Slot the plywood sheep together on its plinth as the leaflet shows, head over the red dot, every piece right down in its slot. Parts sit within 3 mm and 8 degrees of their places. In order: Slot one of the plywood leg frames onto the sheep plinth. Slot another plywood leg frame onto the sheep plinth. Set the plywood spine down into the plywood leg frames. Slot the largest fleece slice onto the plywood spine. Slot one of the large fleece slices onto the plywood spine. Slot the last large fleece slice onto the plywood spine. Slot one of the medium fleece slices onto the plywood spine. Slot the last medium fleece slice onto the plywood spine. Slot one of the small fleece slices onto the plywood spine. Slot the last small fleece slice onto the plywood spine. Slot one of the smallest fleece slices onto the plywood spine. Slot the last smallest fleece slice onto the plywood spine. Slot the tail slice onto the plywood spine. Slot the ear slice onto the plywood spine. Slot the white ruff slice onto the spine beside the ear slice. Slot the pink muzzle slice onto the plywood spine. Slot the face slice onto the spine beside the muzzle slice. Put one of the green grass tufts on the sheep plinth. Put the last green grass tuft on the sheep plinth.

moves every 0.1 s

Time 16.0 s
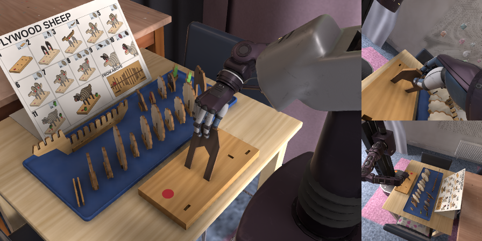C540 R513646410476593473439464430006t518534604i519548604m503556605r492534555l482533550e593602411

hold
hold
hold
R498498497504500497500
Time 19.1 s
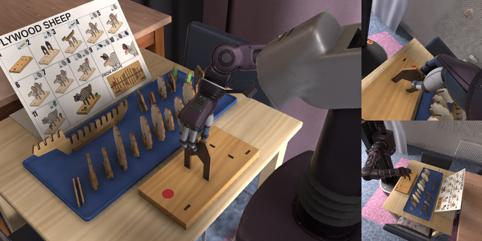C540 R507645403497600498435496424017t518526605i518555605m503556605r492534555l482533550e586598414

R500477500
R501470508501502501500
R501471518502504501500
R502482532504507502500
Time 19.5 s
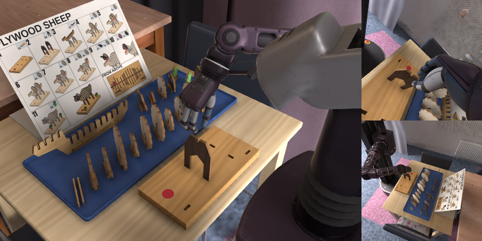C540 R507635408495600501432497427017t518526605i518555605m503556605r492534555l482533550e587596413

R503494543505509503500
R504501548506509503500
R503502550507510503500
R503502550507510503500
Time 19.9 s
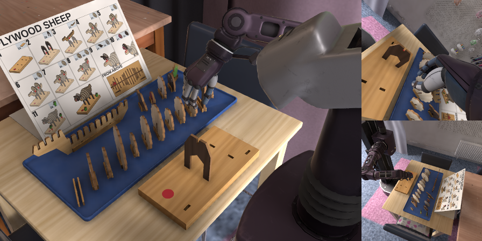C540 R509635429491599510422499437017t518526605i518555605m503556605r492534555l482533550e588596413

R503502550507510503500e494497502
R503502549507510503500
R503502550507510503500
R503503549507510503500
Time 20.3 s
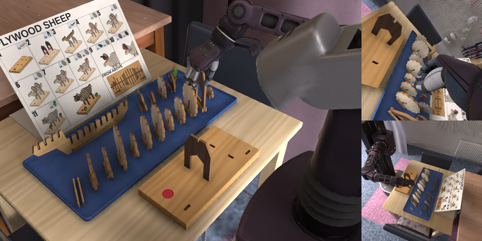C540 R510636450489598519414500448017t518526605i518555605m503556605r492534555l482533550e585596414

R503502550507510503500
R502502549507510503500
R502502545507510503500
R502502537506508502500
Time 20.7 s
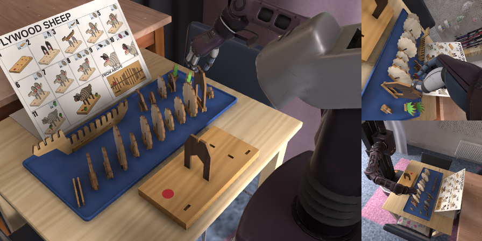C540 R512637470488595529408500461017t518526605i518555605m503556605r492534555l482533550e578596417

R502500527504506502500
R500500515503503501500
hold
hold
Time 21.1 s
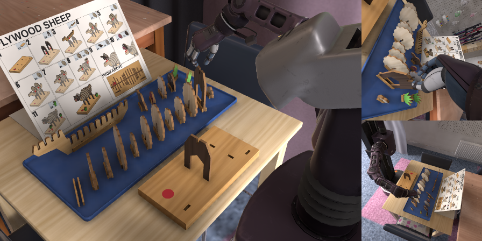C540 R512637476488594532407500464017t518526605i518555605m503556605r492534555l482533550e573597418

hold
hold
R499511500t494498500i502499501m502498500
R499522500e497506501
R499527500e497507501
